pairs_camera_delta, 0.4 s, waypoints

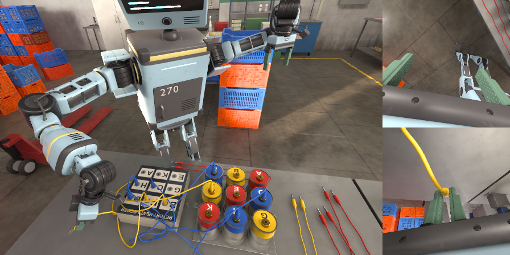R -354 304 594, -46 82 34, 38 53 -76, 12. L 375 -277 826, 4 82 58, -89 29 -35, 110. Base. Camera 710, -4 -81 -58

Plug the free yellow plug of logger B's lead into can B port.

R: position x=+129 y=-82 z=+15 rotation rx=+5.1 ry=+19.5 rz=-6.3 grip=-12 | L: position x=+0 y=+0 z=+0 | base forward=+0 left=+0 turn_left=+0.0
